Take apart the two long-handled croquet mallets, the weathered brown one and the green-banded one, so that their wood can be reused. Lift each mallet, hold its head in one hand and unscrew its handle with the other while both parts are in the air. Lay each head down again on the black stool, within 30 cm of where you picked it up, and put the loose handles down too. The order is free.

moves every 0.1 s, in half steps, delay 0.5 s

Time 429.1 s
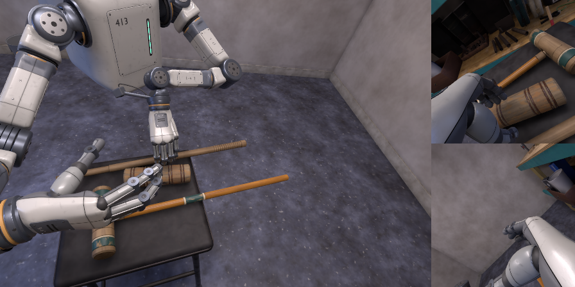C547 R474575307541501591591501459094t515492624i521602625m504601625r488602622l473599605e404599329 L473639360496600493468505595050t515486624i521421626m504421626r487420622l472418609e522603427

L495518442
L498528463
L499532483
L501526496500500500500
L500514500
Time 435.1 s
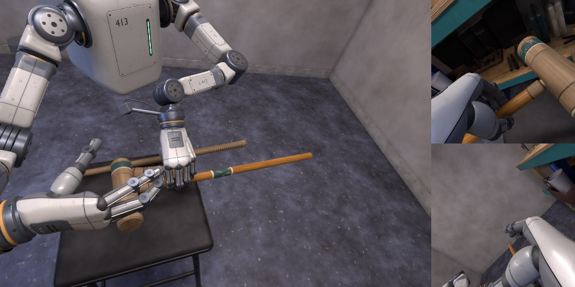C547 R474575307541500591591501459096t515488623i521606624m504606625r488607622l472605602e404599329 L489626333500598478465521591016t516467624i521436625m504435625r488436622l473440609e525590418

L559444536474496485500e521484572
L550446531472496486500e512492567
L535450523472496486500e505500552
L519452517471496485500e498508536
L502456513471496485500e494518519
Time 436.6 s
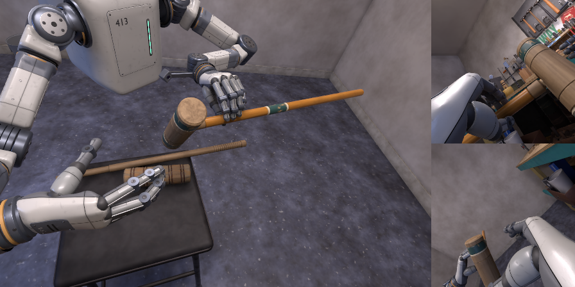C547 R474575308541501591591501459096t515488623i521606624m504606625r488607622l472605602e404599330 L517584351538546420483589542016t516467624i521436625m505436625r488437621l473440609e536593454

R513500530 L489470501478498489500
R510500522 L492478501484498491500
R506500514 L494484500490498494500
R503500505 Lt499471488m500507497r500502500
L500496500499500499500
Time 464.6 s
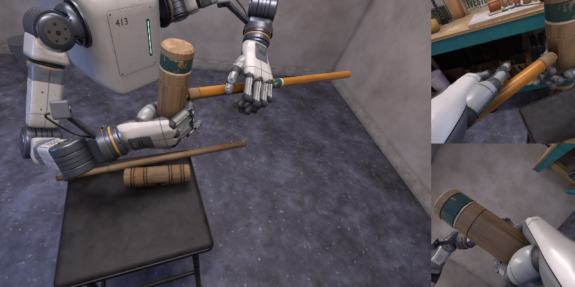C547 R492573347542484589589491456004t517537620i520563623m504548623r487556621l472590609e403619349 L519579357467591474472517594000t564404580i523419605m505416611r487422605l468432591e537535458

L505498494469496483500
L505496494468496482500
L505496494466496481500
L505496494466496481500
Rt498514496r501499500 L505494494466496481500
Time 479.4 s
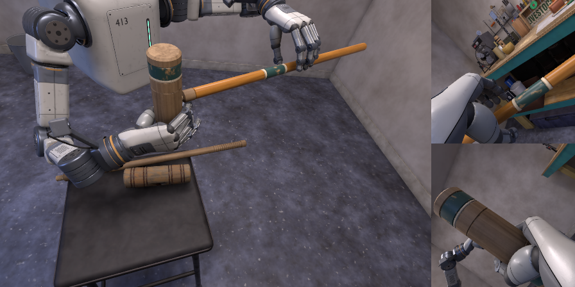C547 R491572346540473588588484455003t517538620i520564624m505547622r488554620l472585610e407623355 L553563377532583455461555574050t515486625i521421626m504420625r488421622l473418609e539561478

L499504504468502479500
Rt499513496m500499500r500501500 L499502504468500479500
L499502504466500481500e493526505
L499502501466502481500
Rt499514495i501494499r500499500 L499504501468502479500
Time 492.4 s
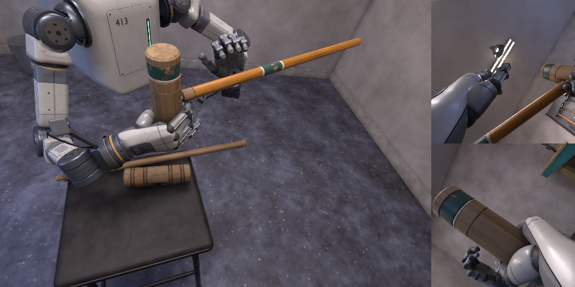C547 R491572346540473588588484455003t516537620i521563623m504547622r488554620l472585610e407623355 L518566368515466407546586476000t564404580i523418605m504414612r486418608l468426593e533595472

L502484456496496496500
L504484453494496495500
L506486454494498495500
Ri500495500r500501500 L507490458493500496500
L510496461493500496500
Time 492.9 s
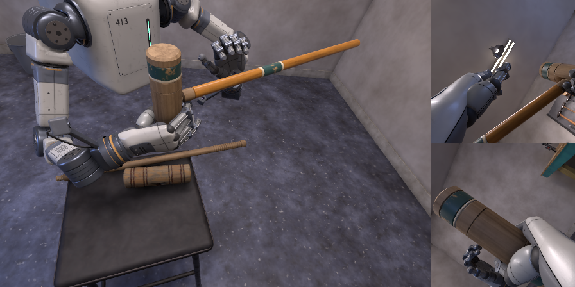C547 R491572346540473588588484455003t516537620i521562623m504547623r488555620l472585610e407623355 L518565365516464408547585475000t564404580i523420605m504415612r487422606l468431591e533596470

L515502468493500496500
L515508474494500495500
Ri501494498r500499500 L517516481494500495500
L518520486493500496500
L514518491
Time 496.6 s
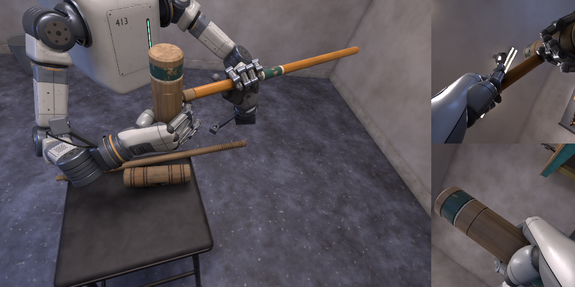C547 R491573346540474588588485455003t517537620i520563623m504547622r488555620l472585610e406623355 L525565346514451414555576466000t555400578i522437595m505449579r488452576l470442583e532598445

L499498499507500504500i500502498r500501498
L499502499512500508500i500502498l500501499
L499504501519498512500t501500500i500502498m500501497r500500498
L499506501524498516500t504501501i500502498r500500498l500501499
L499506501524498516500t506502502i500502498
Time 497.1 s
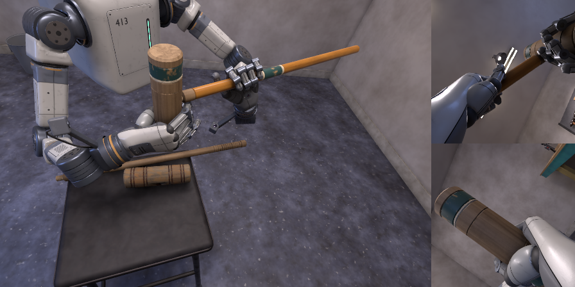C547 R491572346540474588588484455003t517537620i520563623m504547622r488555620l472585610e406623355 L525564346514451414555576466000t554400578i522440593m505451577r488453574l470443582e532598445

L499506501525500514500t508503502i500502498m500500497r500500498
L497506503525500514500t506503502i500502498l500501499
L497504503524498516500i500502498m500500497r500500498
L497506500524498516500i500502498m500500497
L497506500525498514500i500502497l500501499
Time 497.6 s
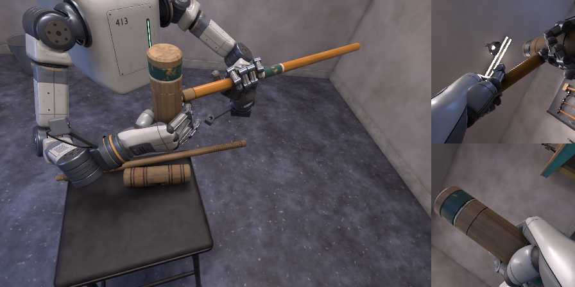C547 R491572346540473588588484455003t517537620i521563623m504547622r488555620l472585610e407623355 L525565346519465408547585477000t556400578i522442590m505452575r488454573l470445581e533598451

L497506503526498515500m500500497r500500498
L497506503525498517500
Rt498514495r500499500 L497506503527498518500i500502497m500500497l501501499e500500516
L496508504529500518500r500500498
L495508506531500517500m500500497
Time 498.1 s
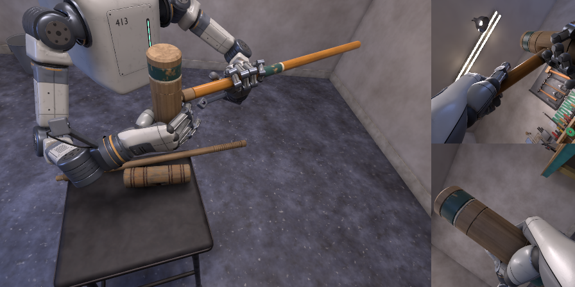C547 R491572346540473588588484455003t517537620i521563623m504547622r488555620l472585610e407623355 L525568346523489403535594498000t564404579i522445589m505453574r488455572l470446579e533598458

L495510506534498519500i500502497m500500497r500500498l500501499
Rr500501500 L496510507535498521500
L496510510535498521500m500500497
L496510510535498521500i500502497l500501499
L495510509535498521500m500500497r500500497
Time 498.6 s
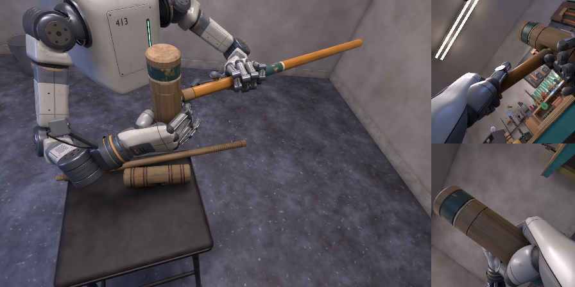C547 R491572346540473588588484455003t516537620i521563623m504547622r488554620l472585610e407623355 L524571347523516404520596521000t565404579i522446586m505454573r488456571l471447578e533598463

Rr500499500 L495508509535498521500m500500497
L495508512535498521500l500501499
L495506512535496521500r500500497
Re502502504 L495504512535496521500i500501497m500500497e502430494
Ri500496500r500501500 L494504510535498521500l500501499e500430494
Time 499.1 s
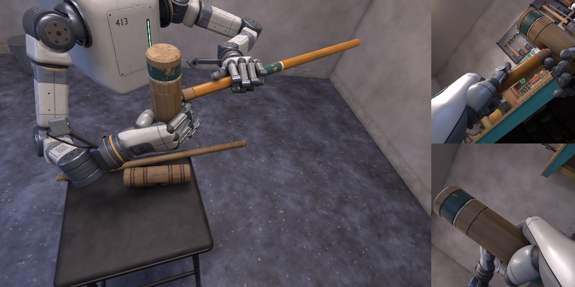C547 R491572346540473588588484455003t516537620i521563623m504547623r488555620l472585610e407623355 L523574349518548414502587549000t565404579i522448585m505455572r488456571l471448577e541579465

L495504512535498521500m500500497r500500497
L495502512535496521500t498500501
L495500512535496521500m500500497l500501499
L494500510535498521500
Ri501495499r500499500 L494500510535498521500
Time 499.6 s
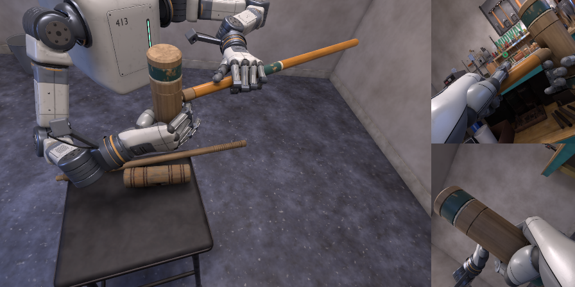C547 R491572346539473588588484456003t516537620i521563623m504547623r488554620l472585610e407623355 L521576353507574433486567573000t566404579i522448584m505456571r488457570l471450576e543561465

L492498512535498521500m500500497r500500497l500501499
L492496512535498521500
L494496510535498521500
Rr500501500 L494496510535498521500i500501497l500501499
L494494510534498519500r500500497
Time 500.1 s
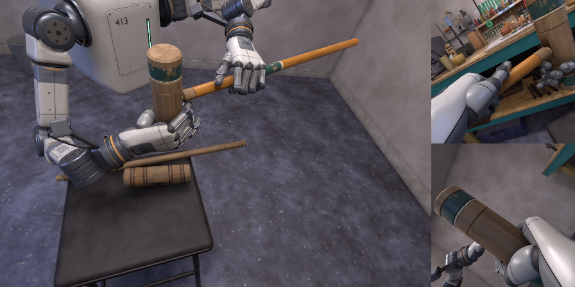C547 R491572346539473588588484456003t516537620i520563623m504547623r488555620l472585610e407623355 L519577356492591458474538589000t567405578i522448583m505457571r488458570l471451574e541548462

L494492510535498518500m500500497
L494492510535498518500l500501499
Rr500499500 L493492507534500519500i500501497r500500497e489482458
L495492509535500521500
L496492507532500518500l500500499
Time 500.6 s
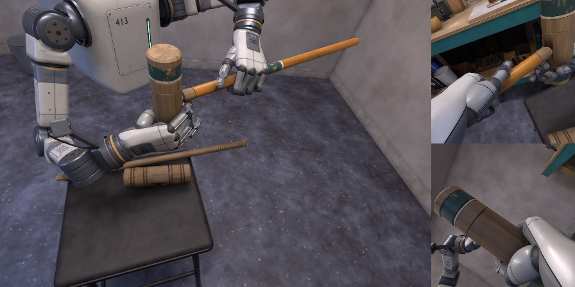C547 R491572346539473588588484456003t516537620i521563623m504547623r488554620l472585610e407623355 L516576360473595487469504595000t568405578i522448583m505457570r489459569l471452573e540543454

L498494506526500513500r500499497
Rr500501500 L496496504517500507500m500500497
L497498503510500504500l500500499
hold
Li500501497
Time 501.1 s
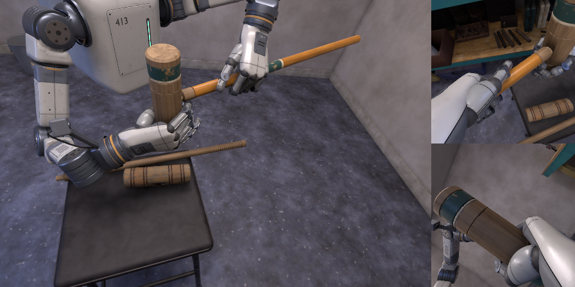C547 R491572346539473588588484455003t516537620i521563623m504547623r488554620l472585610e407623355 L514574363455588515470469590000t569405578i522449582m505457570r489460568l471453572e538539444

Rr500499500 Ll500500499
Li500501499m500500499r500499499l500500501
Li500496507m500495515r500495513l500496508
Li500481519m500476534r499476533l499487516
Rt500514495r500501500 Li501476519m499460538r498464535l498483517
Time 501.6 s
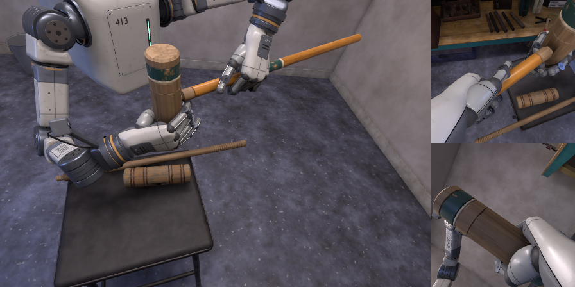C547 R491572346539472588588484455003t515537620i521563623m504547623r488555620l472585610e407623355 L513572365448581526473455585000t569405578i522449582m505458569r489460567l471453570e537538439

R500498500500500497500 Lt497500502i501479513r498468523
Li501488505m500479509l499492504
Li500492502m500492502r500493502l499494502
Rm500499499r500499500
hold
Lt498500502
hold
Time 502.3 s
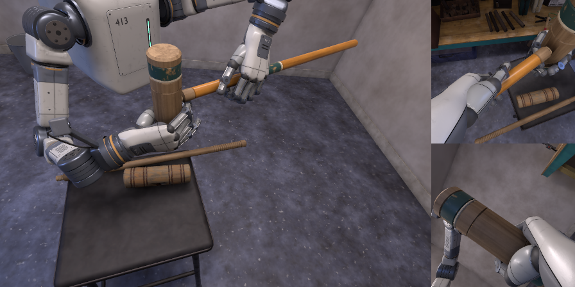C547 R491573346539474588588484456003t515537620i521563623m504547623r488554620l472585610e407623355 L513572365448581527473455585000t565404579i523427602m505424609r487429604l469437589e536538439

Rr500501500
L500502500499500499500
L501502499497500497500
L502502494496500496500
Rr500499500 L502504489491500495500
L503504484487502491500t499500500
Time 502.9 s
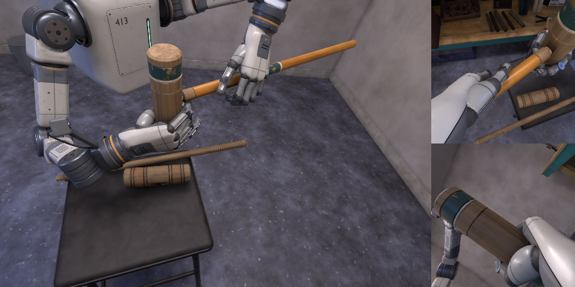C547 R491573346539474588588484456003t515537620i520563623m504547622r488554620l472585610e407623355 L513572365448581526473455585000t564404580i523419604m505416611r487422606l468432591e536538439

L507502483481502488500
L509498484475500486500t501500499
Rr500501500 L508498488472500483500
L506498490469502481500
L505500491468502479500e505500539
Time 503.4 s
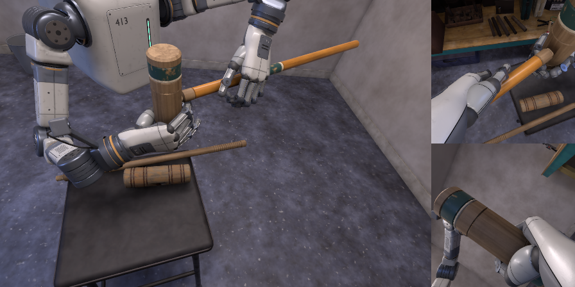C547 R491572346540473588588484456003t515537620i520563623m504547622r488554620l472585610e407622355 L514573363451585522471461587000t563404581i523419604m505416611r487422606l468432591e537538439

L505502494468500479500
L504502496468500479500
Rt501514495r500499500 L504500496468502479500
L504500496468502479500
L502500494468502479500
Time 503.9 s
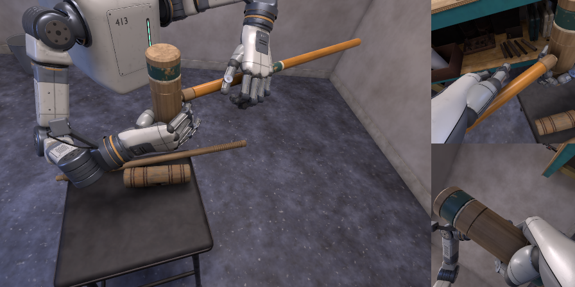C547 R491572346540473588588483455003t515537620i521563623m504547622r488555620l472585610e407623355 L517573358466594500469488594000t564404580i523419604m505416611r487422606l468432591e538540445

Rm500500501r500501500 L502500494468502479500
L505500494468502479500
L505500494466502481500
Rr500499500 L502498494466502481500
L502496494468502479500
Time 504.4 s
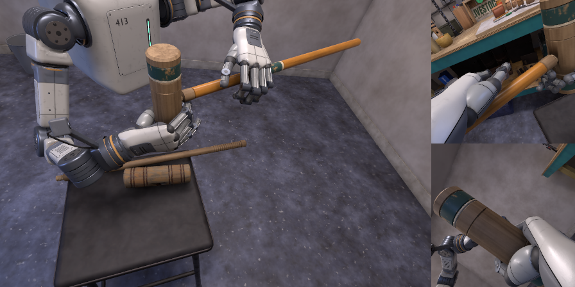C547 R491572346539473588588483455003t516537620i521563623m504547622r488554620l472585610e407623355 L518574355485595471471523593000t564404580i523419604m505416611r487422606l468432591e540542455

L504496496468500479500
L504496496468500479500
Rm500498499r500501500 L504494496466502478500
L502494494466502478500
L502494494466502478500
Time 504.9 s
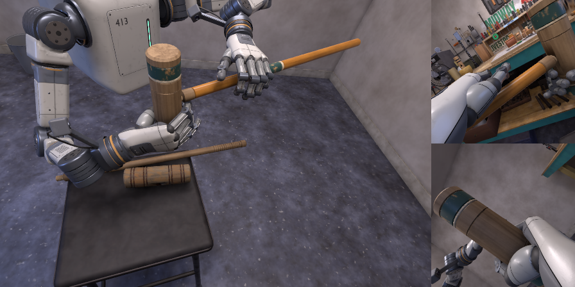C547 R491572346540473588588483455003t516537620i521563623m504548623r488554621l472585610e407623355 L520573353501583444480555581000t564404580i523419604m505416611r487422606l468432591e541549462

L504494496468502479500e495556503
L504494496466502478500
Rm501499499r500499500 L504492496466500478500
L501492499465500479500
L499490501466502481500
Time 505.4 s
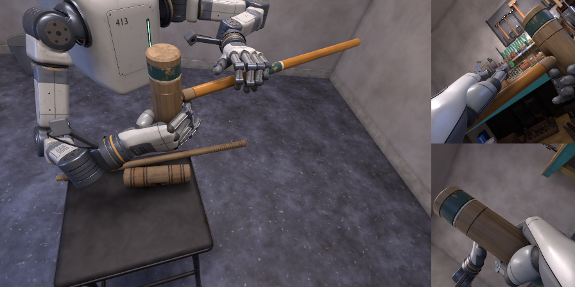C547 R491572346540473588588483455003t516537620i521563623m504547623r488555620l472585610e407623355 L521571351514561422494579561000t564404580i523419604m505416611r487422606l468432591e543565464

L496490510468502479500e475564504
Rr500501500 L493486520466500478500e475554513
L491484532468500479500
L491484540468500479500
L491490546470500479500
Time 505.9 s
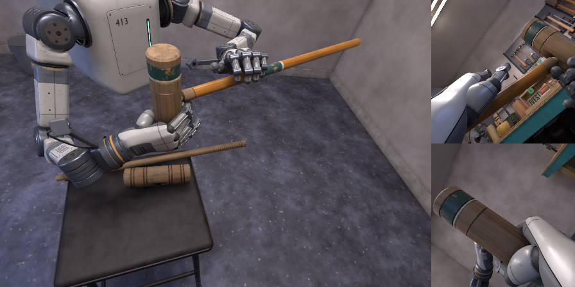C547 R491572346540473588588483455003t516537620i521563623m505547622r488554620l472585610e407623355 L522568349522531407511593534000t564404580i523419604m505416611r487422606l468432591e540582465

Rr500499500 L493502553472500480500
L496518553476498482500
L502536540482492481500
L510552519487484478500
Rr500501500 L514568502492476476500
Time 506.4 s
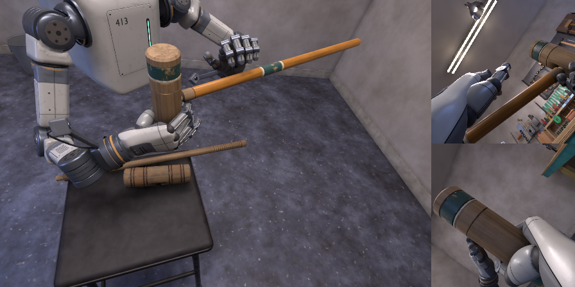C547 R491572346539473588588483455003t516537620i521563623m505547622r488555620l472585610e407623355 L520563357524498403530595505000t564404580i523419604m505416611r487422606l468432591e533595469

L516576491494470476500
L515576486497470476500
L515570489499468477500
Rr500499500 L514550494502468480500
L511528499505466483500
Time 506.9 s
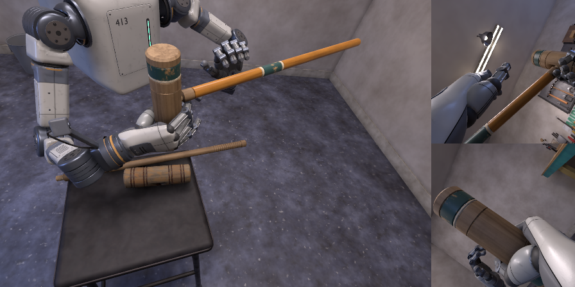C547 R491572346540473588588483455003t516537620i521563623m505547622r488554620l472585610e407623355 L521572367529477407548587493000t564404580i523419604m505416611r487422606l468432591e531596476

L509510505508466485500
L508502509509466487500
Rr500501500 L508498509509466487500
L508496509509466487500
L505496510510466485500
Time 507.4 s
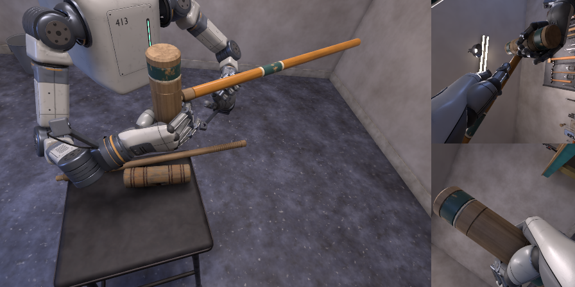C547 R491572346540473588588483455003t516537620i521563623m505547622r488554620l472585610e407623355 L526588365549467419565576508000t564404580i523419604m505416611r487422606l468432591e526605471

L503496511510464485500
Rr500499500 L503496511509464487500
L503498511510466485500
L503496511510466485500
L505496510510466485500
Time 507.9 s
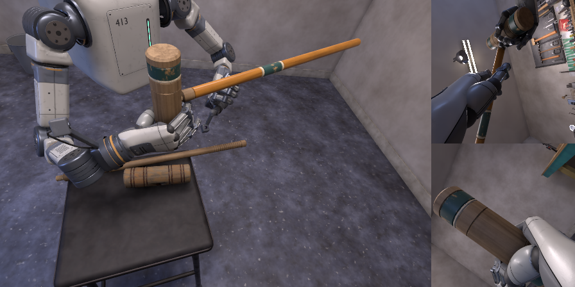C547 R491572346539473588588483455003t516537620i521563623m505547622r488555620l472585610e407623355 L529589368568466435567565536000t564404580i523419604m505416611r487422606l468432591e521609474

Rr500501500 L502496510509466484500
L502496510509466484500
L501496511510464485500
L501496511510466485500
L502496510510466485500
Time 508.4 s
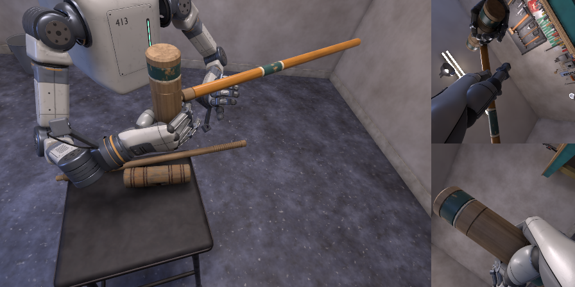C547 R491572346539473588588483455003t516537620i521563623m505547622r488554620l472585610e407623355 L530587371581461457558552562000t564404580i523419604m505416611r487422606l468432591e514615476

Rr500499500 L501496508510466485500
L499496510510466485500
L499494510510466485500
L499494510512466484500
Rm499500500r500501500 L498496509512466484500
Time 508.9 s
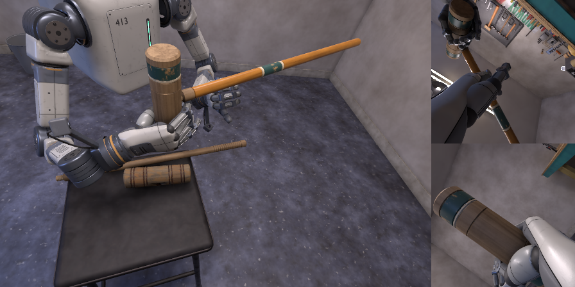C547 R491572346539473588588483455003t516537620i521563623m505547622r488555620l472585610e407623355 L531586375585452480542538582000t564404580i523419604m505416611r487422606l468432591e505621473

L498496509509466484500
L498496506508472485500
L500498503505484494500
Rt501515495r500499500 L500498500501496499500
hold
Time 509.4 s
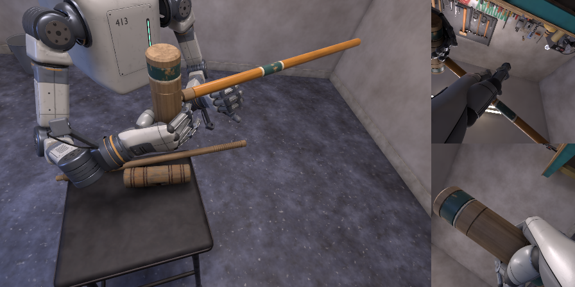C547 R491572346539473588588483455003t516537620i521563623m505547622r488554620l472585610e407623355 L531585378581441501517525595000t564404580i523419604m505416611r487422606l468432591e497626469

hold
L499498504505486494500
Rr500501500 L498496506509472487500
L496496507510468485500
L496496507512466484500
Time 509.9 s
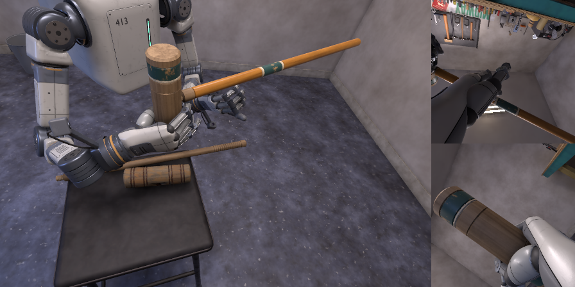C547 R491572346539473588588483455003t516537620i521563623m504547622r488554621l472585610e407623355 L530584380575434511503520598000t564404580i523419604m505416611r487422606l468432591e492628465

L496496507512466484500
Ri500495499r500499500 L496496504512468484500e501502477
L497496503510466482500
L499494499510466482500
L500492484510468485500e513496461
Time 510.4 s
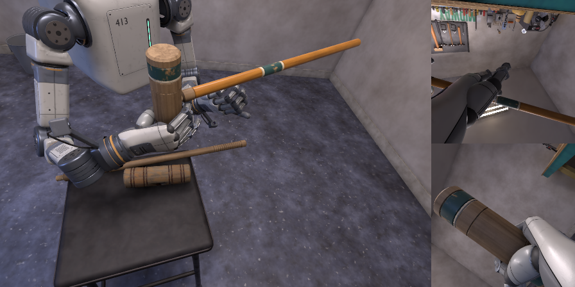C547 R491572346539473588588483455003t516538620i521563623m504547622r488555620l472585610e407623355 L529583381565427520485514598000t564404580i523419604m505416611r487422606l468432591e490629462

Rm501500500r500501500 L504488466510468485500e522492445
L508484446512468484500
R500498500 L513480431512468484500
L515480425510470485500
Rm500499500r500499500 L514482430509474487500e528464418
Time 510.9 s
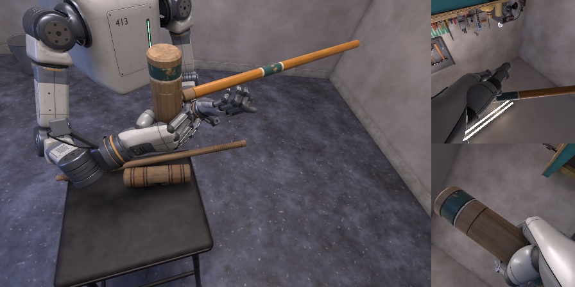C547 R491572346540473588588483455003t516538620i520563623m504547622r488554621l472585610e407623355 L528581382544415530457509590000t564404580i523419604m505416611r487422606l468432591e488630455

L510486447509480490500e535464440
L508490467507486493500e528472463
L503496484e513486482
Rr500501500
hold
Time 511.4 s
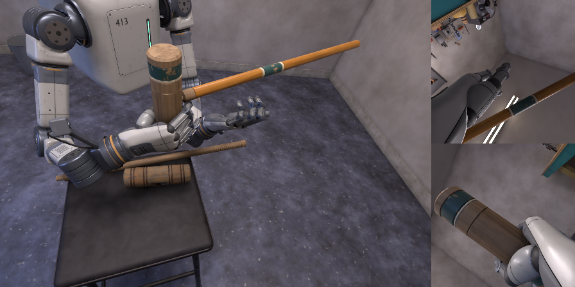C547 R491572346540473588588484455003t516538620i520563623m505548623r488555621l472585610e407623355 L530576365522408531434509574000t564404580i523419604m505416611r487422606l468432591e492625435

L500500500
L500498500
Rr500499500 L502488504499500499500
L503476508497498497500e517494502
L505464515493498496500e527488503
L505454518491498495500e527490503
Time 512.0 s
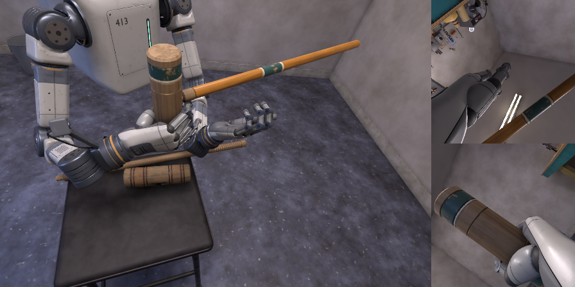C547 R491572346540473588588484455003t516538620i520563623m505548623r488555621l472585610e407623355 L531574359515406530428510568000t564404580i523419604m505416611r487422606l468432591e498619425

Rr500501500 L503450521490498494500e519492503
L501456523490500494500
L497460524490500494500
L494466524491500492500
Rm500498499r500499500 L490478523485500490500
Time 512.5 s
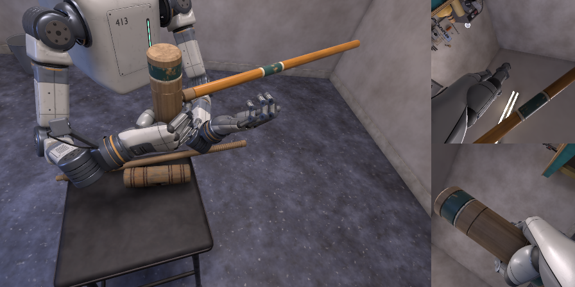C547 R491572346539473588588483455003t516538620i520563623m505548623r488554621l472585610e407623355 L532568361513407533427514567000t564404580i523419604m505416611r487422606l468432591e501618425

L489490522479500487500
L487502518476502484500
L484512518472502480500
Rt500515495m500499500r500501500 L483518517469502478500
L481516515469502481500e505476467
